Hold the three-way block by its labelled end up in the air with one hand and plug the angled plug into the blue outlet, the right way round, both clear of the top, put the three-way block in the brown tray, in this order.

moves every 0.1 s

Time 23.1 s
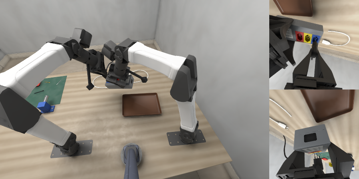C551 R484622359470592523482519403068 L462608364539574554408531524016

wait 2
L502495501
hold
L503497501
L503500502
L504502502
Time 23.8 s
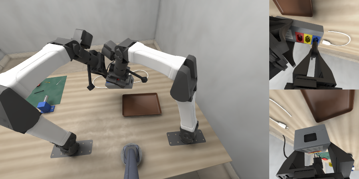C551 R484622359470592523482519403068 L463609365540574554408531524016

L503502502
L503501502
L502500501
hold
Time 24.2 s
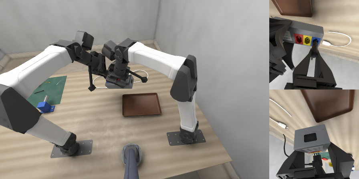C551 R484622359470592523482519403068 L464611365540574555408531525016

hold
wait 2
L502497501503499499500
L502499501
L503501502502499499500
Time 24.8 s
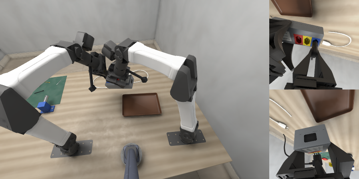C551 R484622359470592523482519403068 L464611365539573555408531524016

L503504503501499499500
L504507504500499499500
L504508504
L504507503
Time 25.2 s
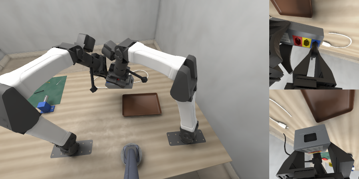C551 R484622359470592524482519403068 L465614365539574555408532523016

hold
hold
hold
hold
R486478504505498509500 L500510498498500501500
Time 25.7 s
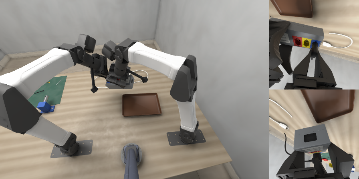C551 R485622359471593524482519403068 L465614365540573555408532524016

R478471506507498514500 L500517494495501502500
R471465509509497518500 L500522490493501502500
R465459511510497521500 L499527488490502503500
R463458511510497522500 L499526490486503504500
